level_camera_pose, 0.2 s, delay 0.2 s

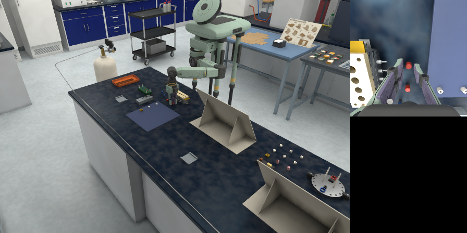R -24 997 1670, 0 100 0, -77 0 -64, 26. Base. Camera 1027, 0 56 83, 100 0 0
R494749668500600500423500436026 B500500500

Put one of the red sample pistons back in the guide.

R494749667500600500423500436000
